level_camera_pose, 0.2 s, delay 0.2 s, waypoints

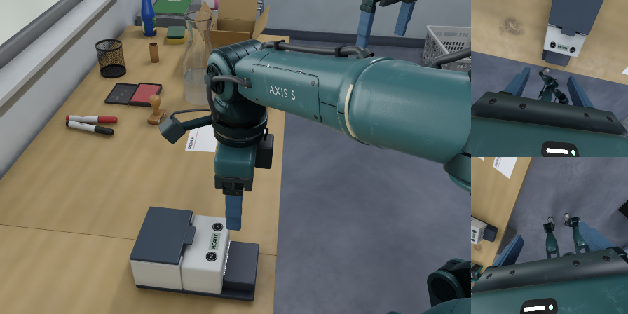R 291 330 788, 0 100 0, 79 0 61, 110. L 11 435 438, 0 100 2, 11 -2 99, 75. Camera 660, 1 63 78, 100 -2 0
R573582447500600500579500561110 L503609360500600502511498599075

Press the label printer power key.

L503608360500600501511499599080
